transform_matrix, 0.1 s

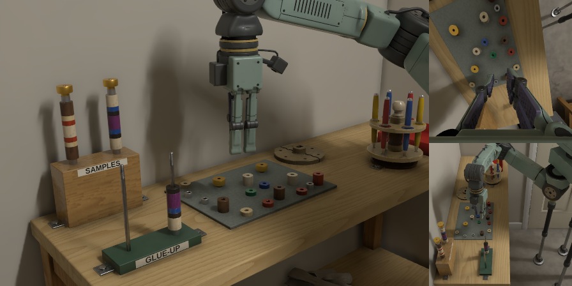R 647 -31 123, 1 1 -100, -71 70 0, 25. Camera 314 702 374, 44 -85 -30, -89 -45 -2
matrix: -0.704 -0.710 0.006 0.647 -0.710 0.704 0.009 -0.031 -0.010 0.002 -1.000 0.123; gripper: 0.025

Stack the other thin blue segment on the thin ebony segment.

matrix: -0.704 -0.710 0.002 0.636 -0.710 0.704 0.004 -0.076 -0.004 0.001 -1.000 0.097
